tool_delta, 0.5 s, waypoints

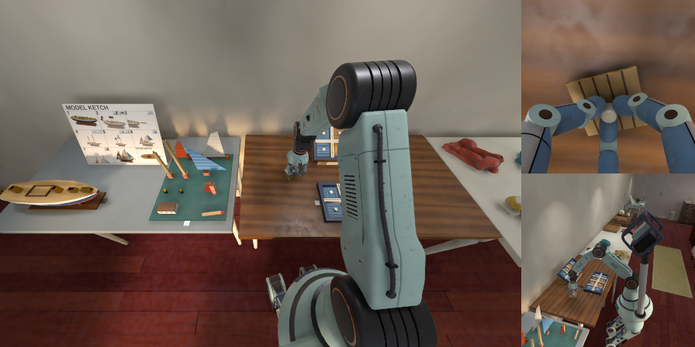R 161 683 496, -1 100 0, -89 -1 46, 9, tips 0 -11 146, 11 7 145, -11 7 146. Base. Camera 713, 0 82 58, 100 0 0

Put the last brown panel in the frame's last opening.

R490426456501497508491t500509496i488493493m512492492 B500500500
